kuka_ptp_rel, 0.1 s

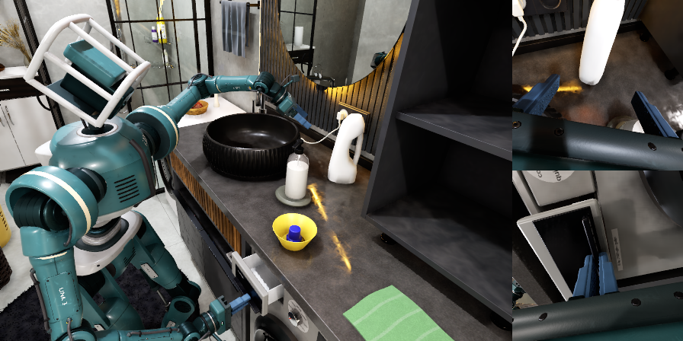R joints 11 24 -55 72 8 29 -74, 440 -12 745, 63 78 -2, -1 -1 -100, 7. L joints -25 105 40 101 -103 59 39, 541 474 1195, 75 16 -64, 22 -98 0, 102. Torso joints 419. Camera 612 -641 1621, -20 84 -51, 97 24 1

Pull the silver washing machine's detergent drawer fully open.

R: PTP_REL {A1 -2.02, A2 2.08, A3 0.74, A4 2.07, A5 0.10, A6 0.69, A7 -0.30}
R: GRIP(0.0)
